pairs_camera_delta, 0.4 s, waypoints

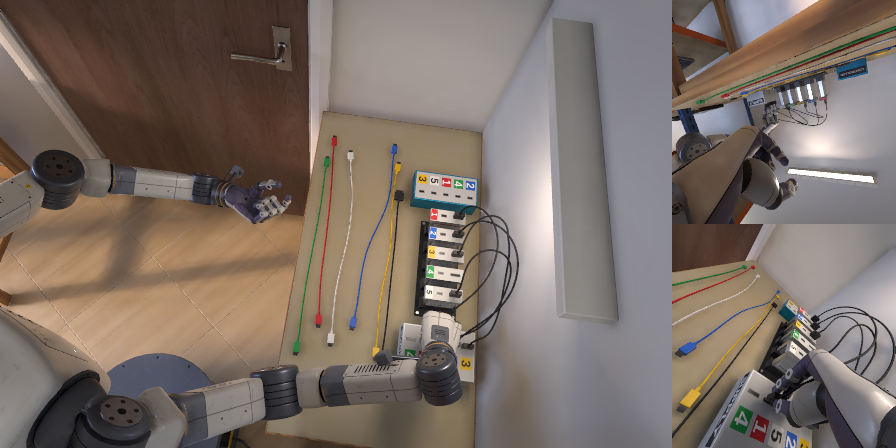R 199 243 1104, 7 38 92, 21 -91 36, 3, tips 13 35 124, 24 52 126, 4 55 125, -10 43 56, -22 42 51. L -123 -73 1160, 69 -30 -65, -58 -78 -25, 10, tips 15 -29 124, 16 -65 125, 6 -44 74, -10 -40 66, -21 -39 59. Base. Camera 2000, 4 -40 -91

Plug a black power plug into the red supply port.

R: position x=+1 y=+2 z=+2 rotation rx=+0.9 ry=+0.7 rz=+5.1 grip=-3 thumb thumb_x=+6 thumb_y=+29 thumb_z=-12 index index_x=-5 index_y=-17 index_z=-7 middle middle_x=+1 middle_y=-13 middle_z=-7 ring ring_x=+0 ring_y=+0 ring_z=+0 little little_x=+1 little_y=-1 little_z=+1 | L: position x=+0 y=+0 z=+0 grip=-1 thumb thumb_x=+0 thumb_y=+1 thumb_z=+0 index index_x=+0 index_y=+0 index_z=+0 middle middle_x=+0 middle_y=+0 middle_z=+0 ring ring_x=+0 ring_y=+0 ring_z=+0 little little_x=+0 little_y=+0 little_z=+0 | base forward=+0 left=+0 turn_left=+0.0
